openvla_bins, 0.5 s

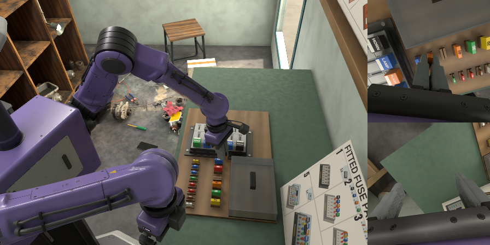R -36 238 642, 7 72 69, 47 -63 61, 94. L 134 110 1025, 21 77 60, -59 59 -55, 8. Base. Camera 905, -7 -72 -69

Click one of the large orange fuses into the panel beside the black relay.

128 128 128 128 128 128 255 149 101 149 133 180 178 0 128 128 128
